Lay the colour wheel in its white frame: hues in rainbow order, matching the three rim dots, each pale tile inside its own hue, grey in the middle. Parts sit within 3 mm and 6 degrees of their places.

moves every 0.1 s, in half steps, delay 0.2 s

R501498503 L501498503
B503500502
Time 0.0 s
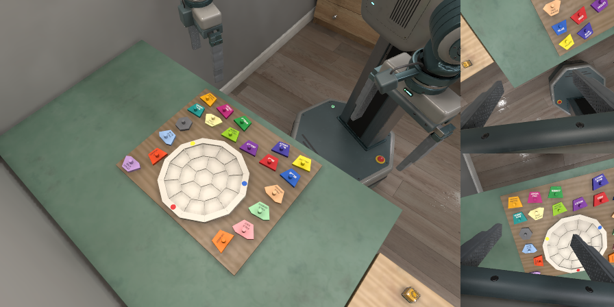C561 R479636396500600500545500411128e501590476 L572630329500600500454500589128e655544318

B511499506
B521498511
B531498516
B539498520
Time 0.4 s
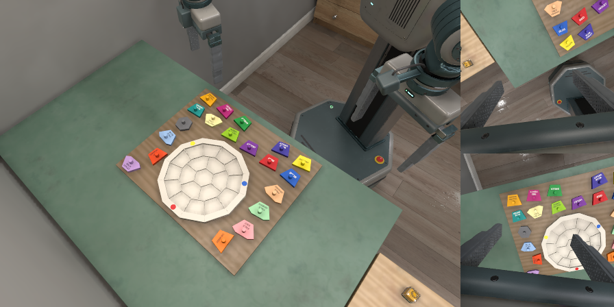C561 R477635392500600500547500412128e497590471 L571629327500600500453500588128e653544316

B544497524
B548497526
B549497526
B547497525
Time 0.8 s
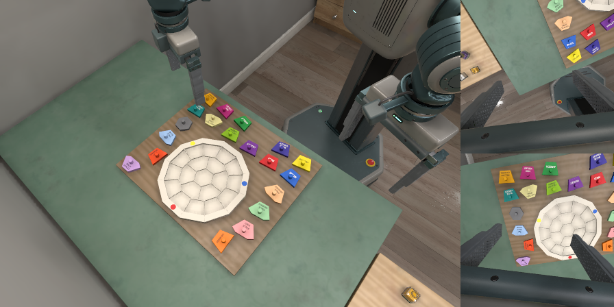C561 R464636372500600500553500415128e479591453 L563630314500600500447500585128e646544310

B543497524
B537498520
B529498516
B519499511
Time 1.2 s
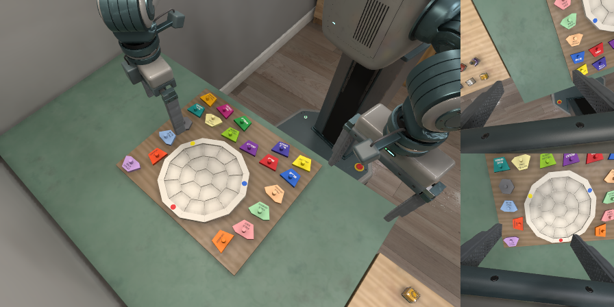C561 R454636352500600501559500419128e463590434 L556630300500600500441500581128e640544303

B509499505
hold
R503496507
hold
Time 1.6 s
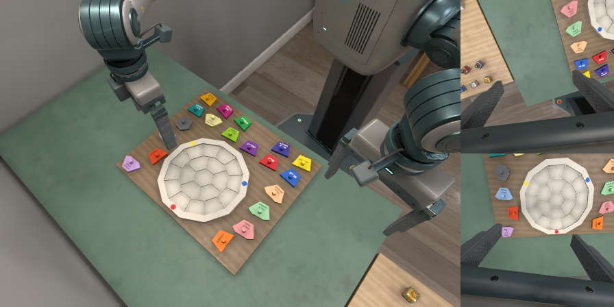C561 R452636346500600501561500420128e459590429 L555630297500600500439500579128e639544301

hold
hold
hold
hold
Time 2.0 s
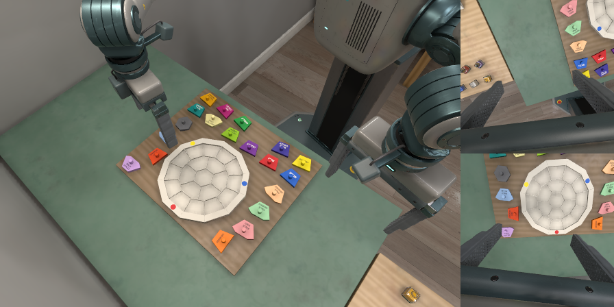C561 R452636346500600500561500420128e459590428 L555630297500600500439500580128e638544300

hold
hold
L501498503
hold
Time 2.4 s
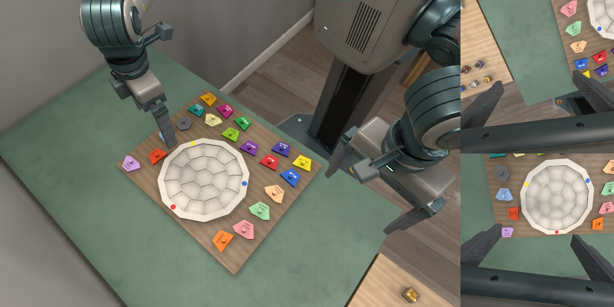C561 R452636347500600500561500420128e459590428 L555630297500600500439500580128e638544301

hold
hold
L504496500
L511496498498498499500
L520494491497496501500
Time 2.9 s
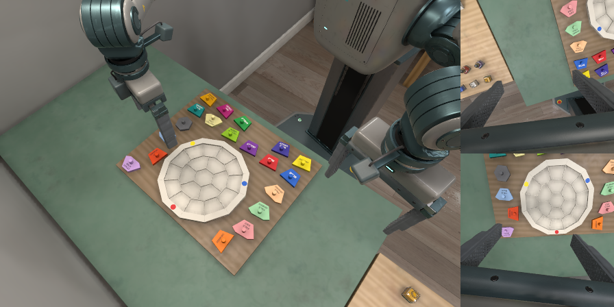C561 R452636346500600500561500420128e459590428 L555630297500600500439500580128e639544300

L529494485497496501500
L539492480497494501500
L549492475497492501500e541508503
L559492471496490500500e549510505
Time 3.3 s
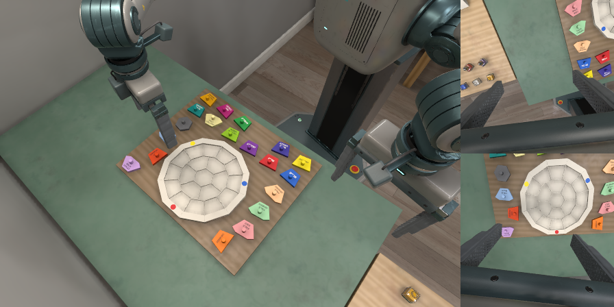C561 R452636346500600500561500420128e459590428 L559629294500600499437501578128e643545300

L567494469496490500500e555514507
L573496468497490498500e561522506
L577500469498490499500e566528504
L582504472498488499500e569534504
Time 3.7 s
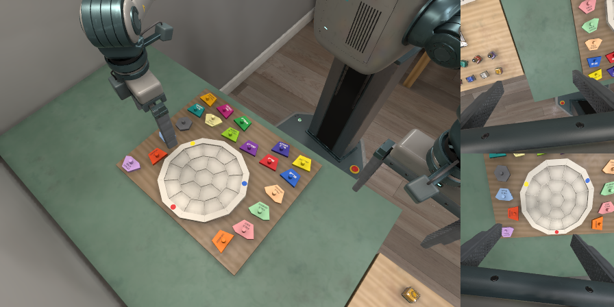C561 R452636346500600500561500420128e459590428 L570628288500600497433502574128e654548302

L584510476498488499500e572542503
L585518479498490499500e572548503
L582524484501490498500
L579530489503492499500
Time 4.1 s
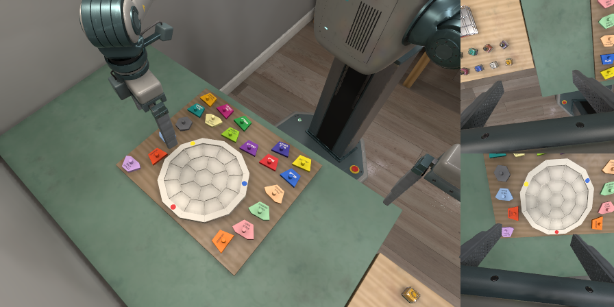C561 R452636346500600500561500420128e459590428 L585630283499600496428502569128e668556303

L573536494503494499500
L565542499503496499500
L556546502504498498500
L545550508506500499500e536580492
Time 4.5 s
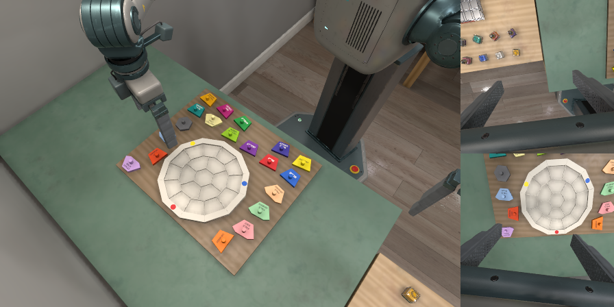C561 R452636346500600500561500420128e459590428 L597636281499600498425500567128e681569303

L533552512506502499500e528586487
L521554516504506500500e518592483
L513552518504508500500e507590481
L501550520504510500500e501588479
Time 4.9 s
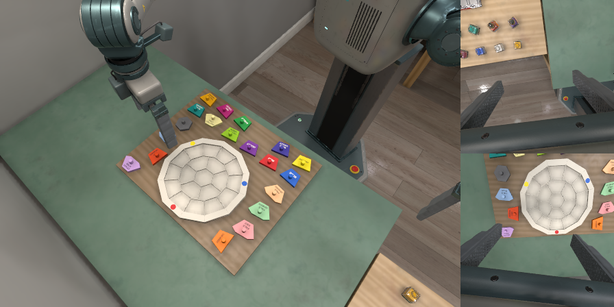C561 R452636346500600500561500420128e459590428 L604646282499600502426498567128e687584301

L494546520503512499500e486588474
L486544522501512498500e482588472
L480540520501514498500e472586470
L474534522500514500500
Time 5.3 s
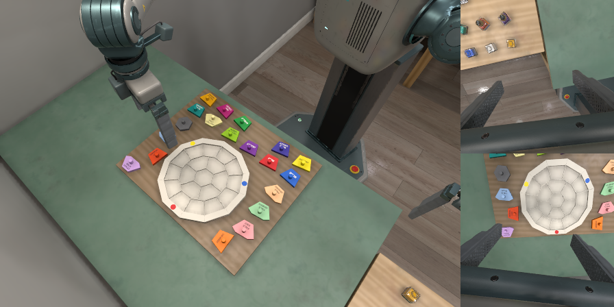C561 R452636346500600500561500420128e459590428 L603654285498600504431496572128e687598298

L471528519498516499500e463574469
L469522518497516501500e459566471
L468518517497514501500e458558473
L470514517496514500500e460548477
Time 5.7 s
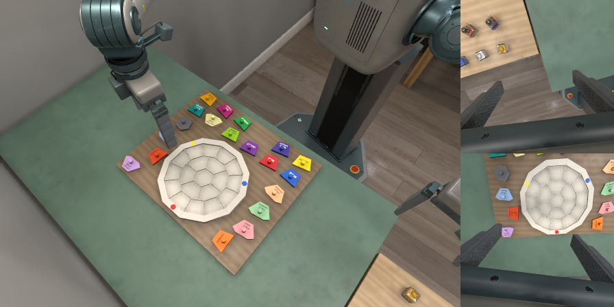C561 R452636346500600500561500420128e459590429 L598660288499600504437497578128e682609294

L472510513496512500500e459534479
L475506513497512498500e461530480
L476504511497510501500e469524485
L482502510497508501500e474518488
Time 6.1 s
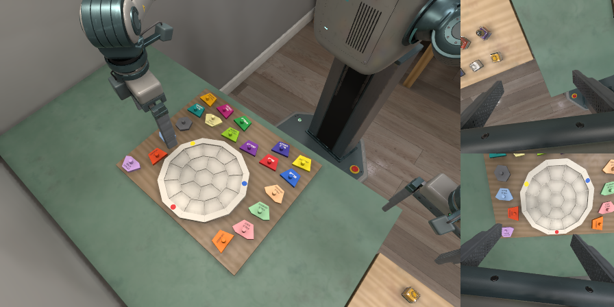C561 R452636346500600500561500420128e459591428 L593663290500600502444499582128e675616290

L486502507497506501500e478514490
Le483510494
L495498504
hold
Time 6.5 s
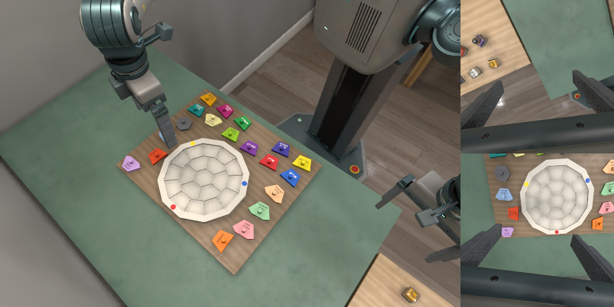C561 R452636346500600500561500420128e459591428 L590663291500600500447500585128e672618289

hold
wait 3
L501496506
L501494506
hold
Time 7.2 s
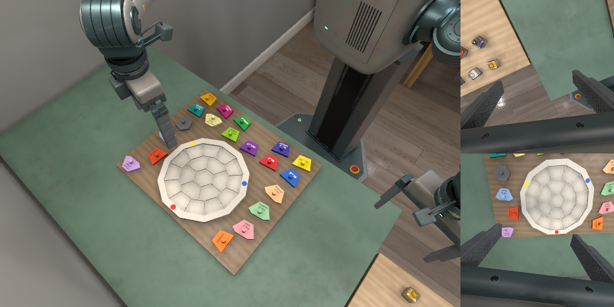C561 R452636346500600500561500420128e459590429 L590663291500600500447500585128e672618289

hold
L501498503
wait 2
R515518514500500500487e494498513
R530542527500500500462e483510530
R551574547e470530550
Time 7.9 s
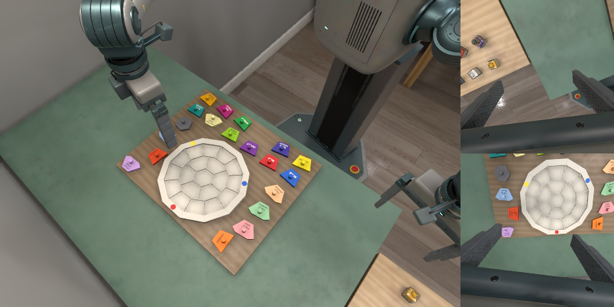C561 R452636346500600500561500420128e459590429 L590663291500600500447500585128e672618289

R566596559500500500470
R578612567
R583616570499500497474
R583618570
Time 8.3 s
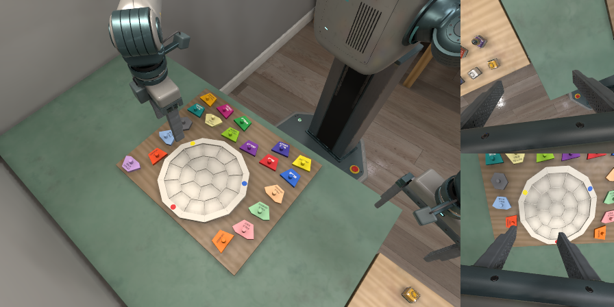C561 R461649354499600500561501420065e453597439 L590663292500600500447500585128e672619288

R583618570499500497491
R583618570
R583612570
R583594570
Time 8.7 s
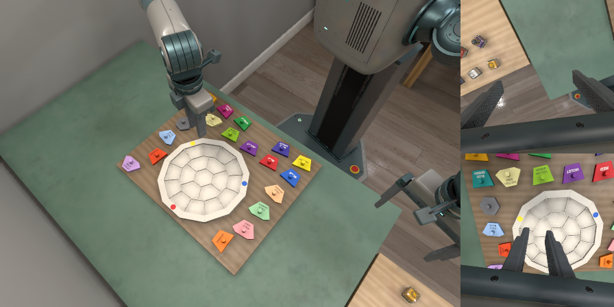C561 R475670365499600500560500420030e449609447 L590663291500600500447500585128e672619288

R579572565
R564552553
R543540537
R522526521
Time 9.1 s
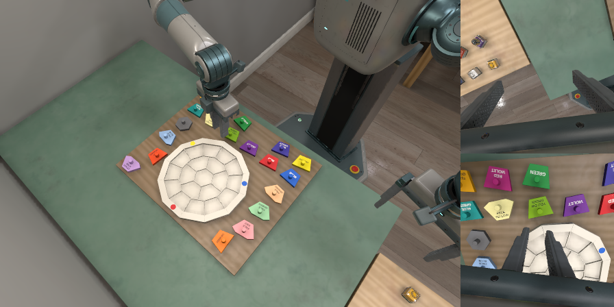C561 R489686377500600500561500420030e448619451 L590663291500600500447500585128e672619288

hold
hold
hold
hold
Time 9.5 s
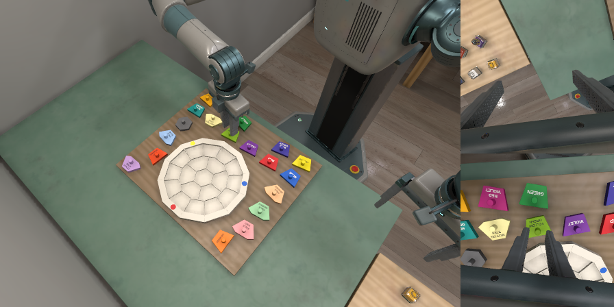C561 R493691380500600500560500420030e448621452 L590663291500600500447500585128e672619288

hold
hold
R501496503
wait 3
R501516503
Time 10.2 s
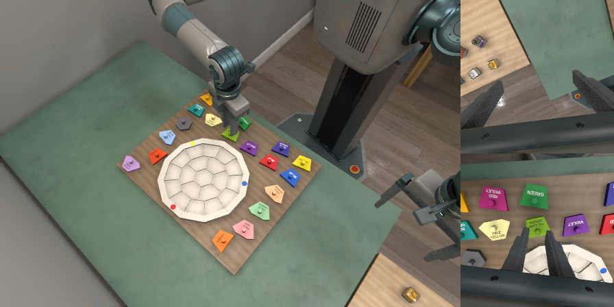C561 R493690380500600500561500420030e448621452 L590663291500600500447500585128e672619288

R502532501
R502538501
R502532501
hold
R501508503500500500470
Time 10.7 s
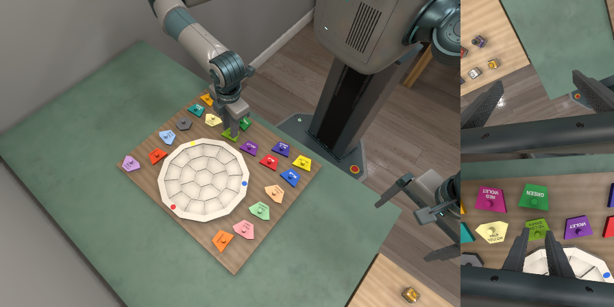C561 R493695380500600500561500420030e449624452 L590663291500600500447500585128e672619288

hold
hold
hold
R501496503
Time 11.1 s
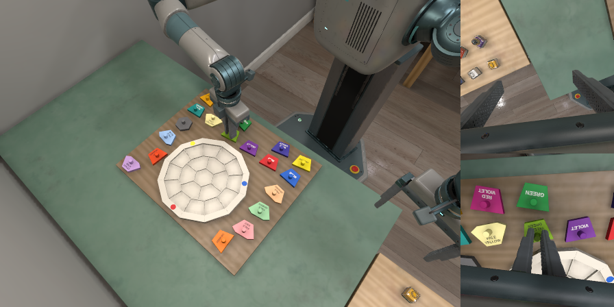C561 R493697380500600500561500420010e449625452 L590663291500600500447500585128e672619288

R501476503
R501452503500504500500 L498498506500502500489
R497428498500522500500e496454495 L486506517500514500500
R492422495500548500500e497450493 L469516533500530500473
